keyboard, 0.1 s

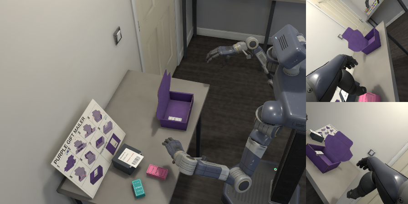R 248 1312 1476, -57 82 -6, -82 -57 -8, 87, tips 15 -4 124, 21 97 125, 4 98 125, -12 98 122, -28 98 106. L -33 1365 898, -32 90 28, 13 34 -93, 75, tips 15 -2 124, 21 -92 125, 4 -92 125, -12 -92 121, -28 -94 107. Base. Camera 2377, -7 74 67, 100 9 0

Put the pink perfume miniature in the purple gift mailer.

R> x1 L> a14 f8 s5 k3 e5 j1
